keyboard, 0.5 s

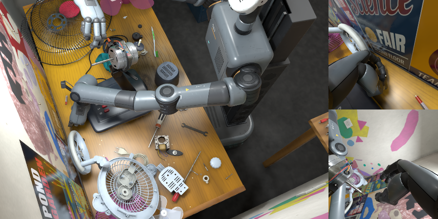R -193 864 583, -20 81 -55, 56 -36 -74, 39, tips 17 19 124, 26 75 124, 6 75 124, -13 41 67. L -350 1361 506, -30 94 16, 9 -13 99, 0, tips 17 -39 107, 24 -51 109, 6 -44 67, -13 -41 60. Base. Camera 1384, 3 93 38, 100 -4 0

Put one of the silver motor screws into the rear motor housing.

L> d1 r10 w3
